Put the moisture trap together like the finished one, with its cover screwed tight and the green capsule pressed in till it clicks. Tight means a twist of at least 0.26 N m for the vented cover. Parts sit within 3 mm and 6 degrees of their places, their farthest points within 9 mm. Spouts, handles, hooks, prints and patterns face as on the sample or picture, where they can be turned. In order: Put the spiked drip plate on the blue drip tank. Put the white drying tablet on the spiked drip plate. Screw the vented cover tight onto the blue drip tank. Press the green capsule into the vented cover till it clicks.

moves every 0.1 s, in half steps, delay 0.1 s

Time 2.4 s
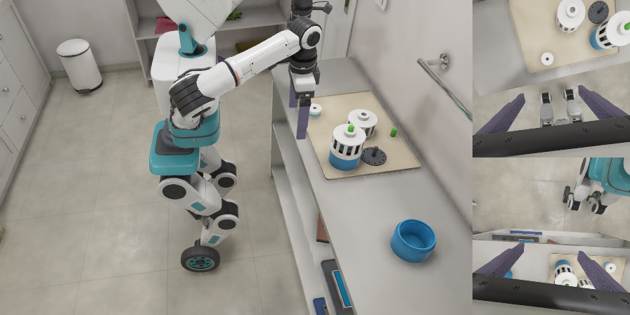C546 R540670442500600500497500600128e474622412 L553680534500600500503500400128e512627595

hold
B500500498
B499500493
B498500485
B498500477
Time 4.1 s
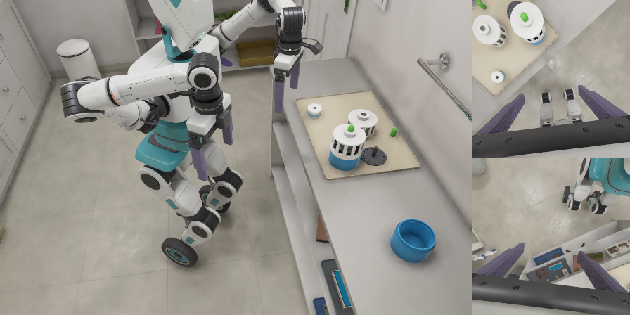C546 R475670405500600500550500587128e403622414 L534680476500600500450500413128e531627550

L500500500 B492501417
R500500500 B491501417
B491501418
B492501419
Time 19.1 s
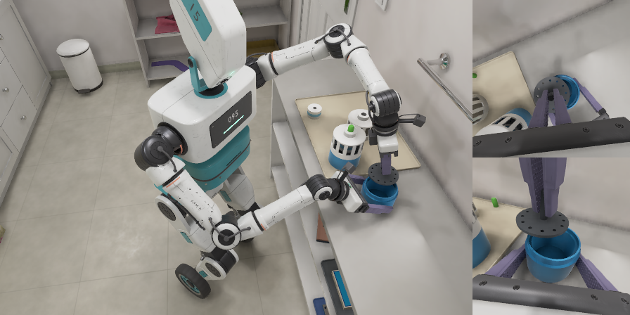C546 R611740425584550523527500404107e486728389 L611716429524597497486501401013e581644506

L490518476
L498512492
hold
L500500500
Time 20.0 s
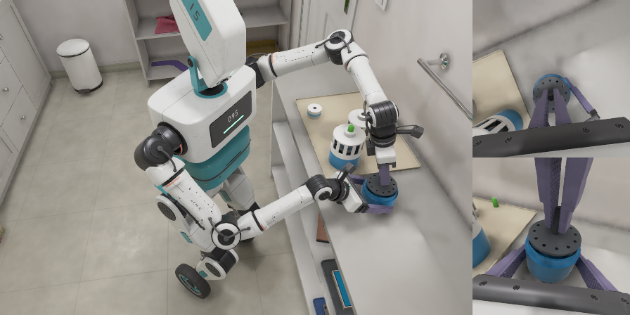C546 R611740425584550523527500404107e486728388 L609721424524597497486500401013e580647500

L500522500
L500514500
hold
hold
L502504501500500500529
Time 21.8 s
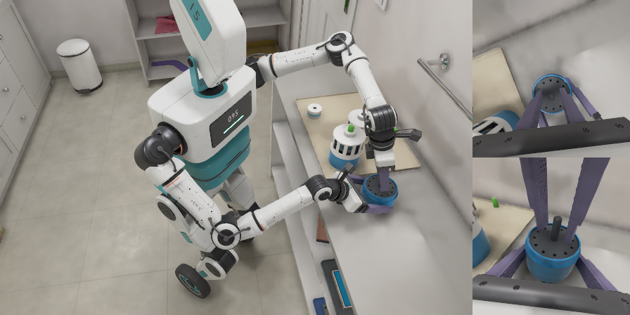C546 R611740425584550523527500404107e486728388 L609722424524597497488500401042e581647500

L502418526496474502500
L504414544496470502500e486460534
L503428566495470504539e490464554
L504448586495472504500
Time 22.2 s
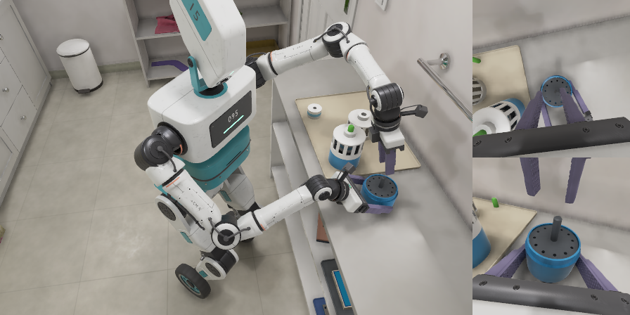C546 R611740425584550524527500404107e486728388 L610706430524597498507496400042e578640504

L503474597498472503500
L498492601498472503500
L490504602497472505500
L482512604497472505500
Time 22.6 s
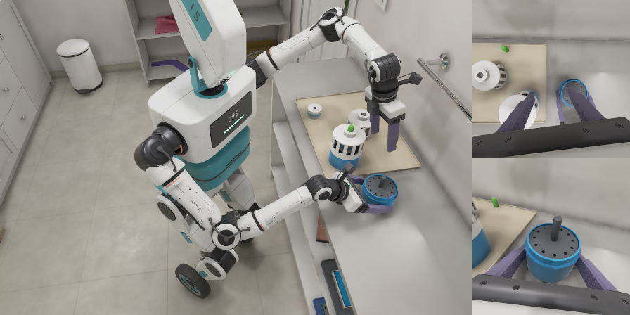C546 R611740425584550524527500404107e486728388 L610698450522598499529493404081e578638523

L475520602498472506500e488520594
L471524599498472506500e485524589
L467526597498472506500
L464530594498472506500
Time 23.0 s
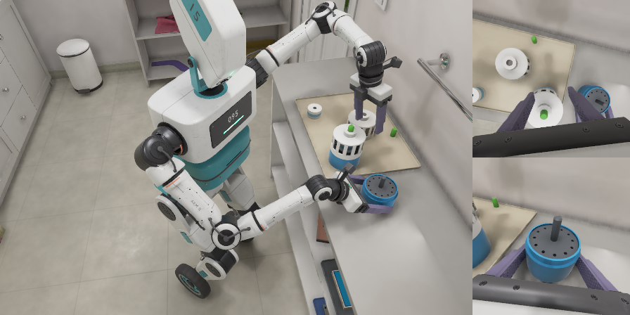C546 R611740425584549524527500404107e486728388 L604702472518598500548491413081e575643545

L462532593498472506500
L461532592498472506500
L459534591498472506500
L457536590499472509500
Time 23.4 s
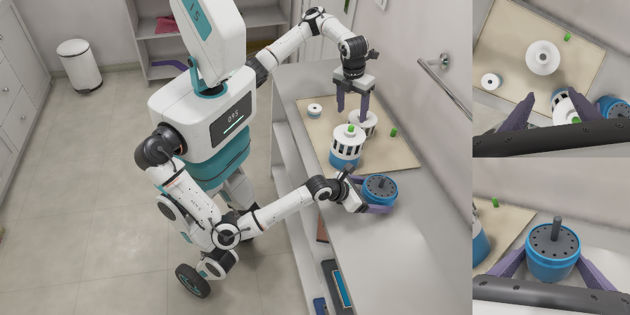C546 R611740425584550524527501404107e486728388 L596709492514599501566491425081e570656564

L459536591499472509500
L459536591500472507500
L461534585500474507500e445592547
L464530573500478507500e440564541
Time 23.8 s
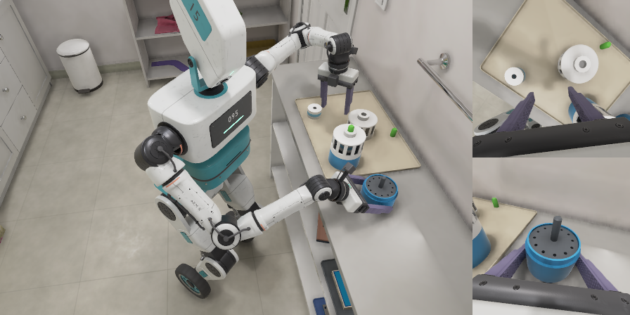C546 R611740425584550523527500404107e486728388 L587717512509600501581493441081e561678578

L469530566500480507500e435540538
L471530567500478507500e423526541
L468536570500474507500e411522541
L473532557500476507500e425510531
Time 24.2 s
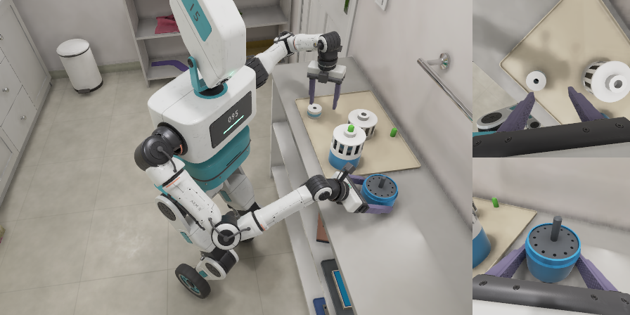C546 R611740425584550524527500404107e486728388 L579723527504600500590497456081e546689587

L483524535501482506500e453496519
L493514514501490503500e477492508
L498506503
hold
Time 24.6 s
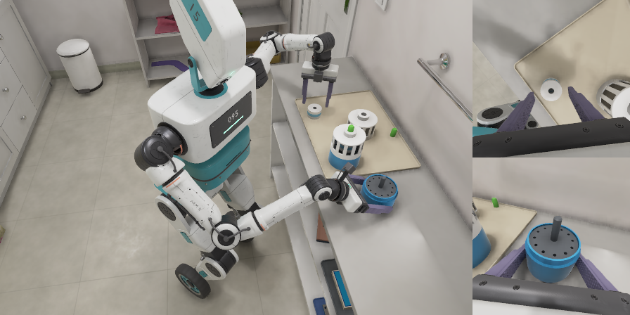C546 R611740425584550523527500404107e486728388 L575729536500600500595500469081e533690592

hold
L503510499
L503522499e489488505
L500540500e480476508
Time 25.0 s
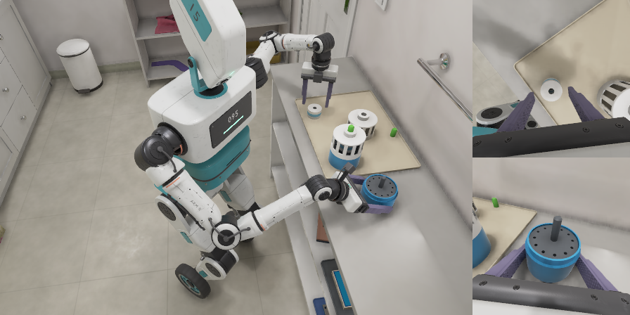C546 R611740425584550523527500404107e486728388 L575730536500600500595500469081e533690592

L500550500e476472510
L500540500e485480504
L500524500500500500470
L500514500
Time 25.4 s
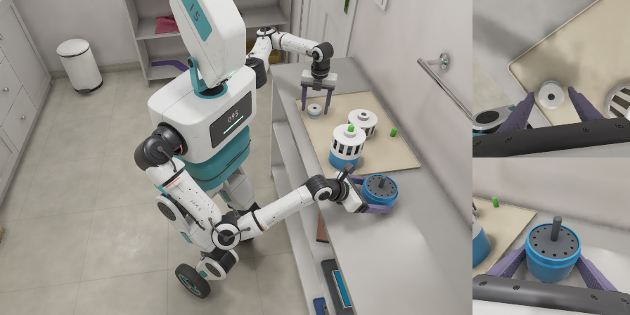C546 R611740425584550523527500404107e486728388 L575739536500600500595500468081e529685593

L500508500
hold
hold
hold
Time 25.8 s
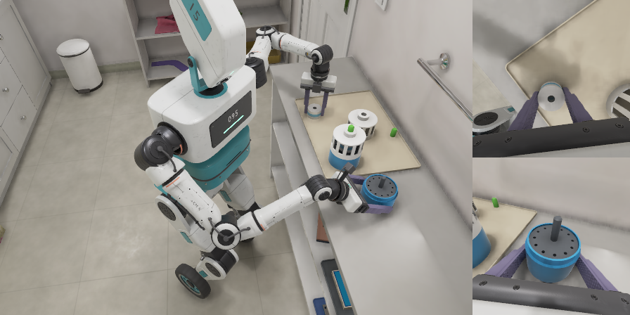C546 R611740425584550523527500404107e486728388 L575741536500600500595500468057e529685593

hold
L503488499500494500500
L504470498500486500500e511488498
L510446485500478500500e527468497
L519428472500472500500e552466488
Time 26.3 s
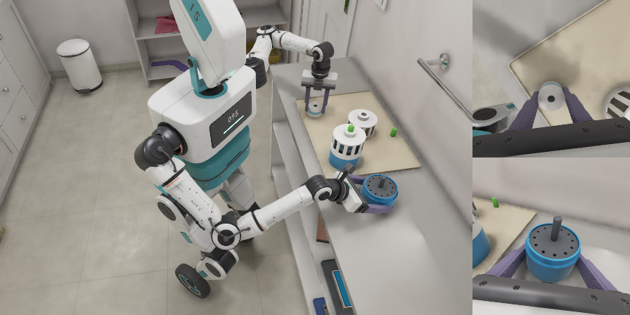C546 R611740425584550523527500404107e486728388 L575736535500600500597500475057e530684593

L532424454500470500500
L541430441500468500500
L551438430500468500500
L552448424500468500500
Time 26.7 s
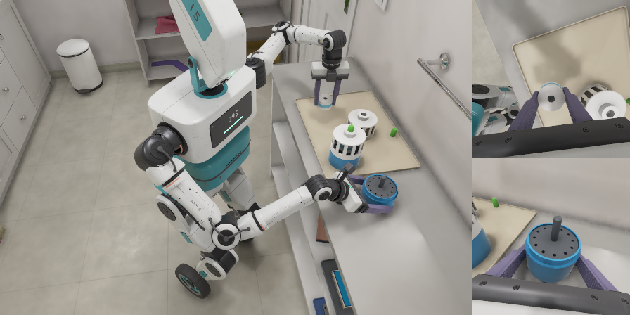C546 R611740425584550523527500404107e486728388 L583720524500600500600500499057e546678588

L555458421500468500500
L559464419498468499500
L560470417498468499500e572480421
L558472416501468498500e565478421
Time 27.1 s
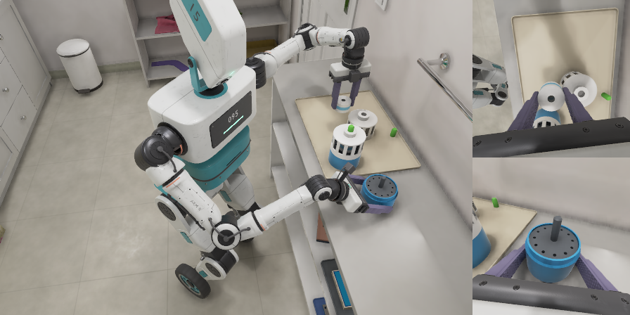C546 R611740425584550523527500404107e486728388 L595711507499600500597501523057e567675572

L559474415499468497500e558474413
L556478412498468499500e548472414
L554478411498468499500e536458416
L549478408499470497500e527450419
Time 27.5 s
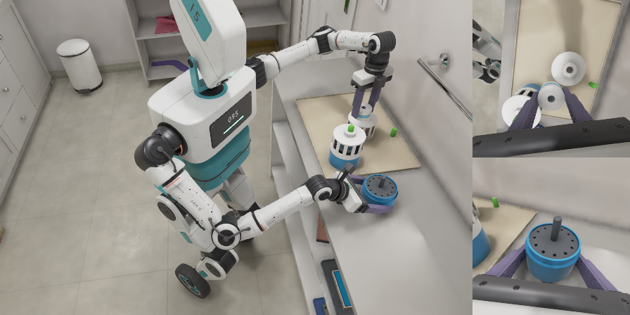C546 R611740425584550523527500404107e486728388 L609705486498600500588502548057e582667549

L546482405499470497500e518446418
L540484404499468497500e514454410
L531488400499468497500e510468405
L520492397499468497500
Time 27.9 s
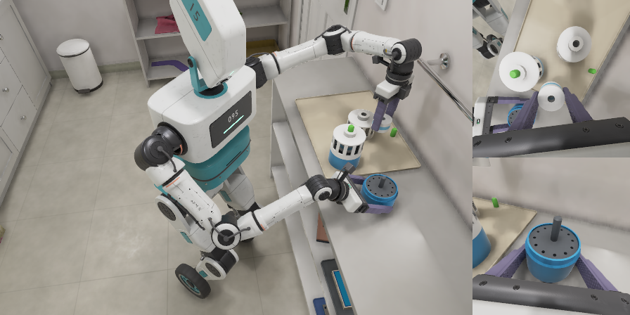C546 R611740425584550523527500404107e486728388 L616702467499600500575501566057e585659534

L506500397499468497500
L491506397498468499500
L477514399498468499500
L467518404498468499500
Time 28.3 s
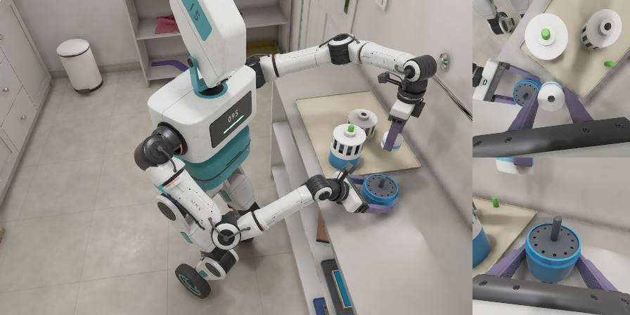C546 R611740425584550523527500404107e486728388 L615703442499600500555500584057e585655507

R500502500 L465524410499470497500
L469526422500470500500
L480526448500476500500
L489520473498482499500
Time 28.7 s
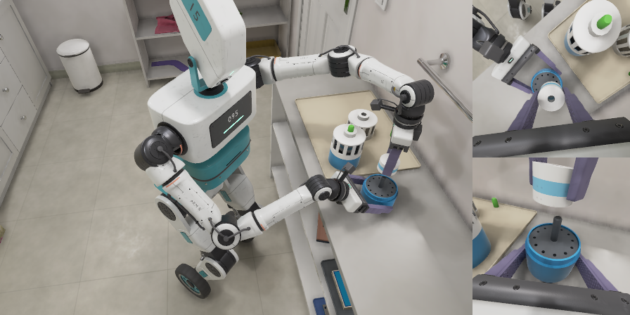C546 R611740425584550523527500404107e486728389 L609707426500600501537500593057e582656495

L495512489
hold
hold
hold
L502508501
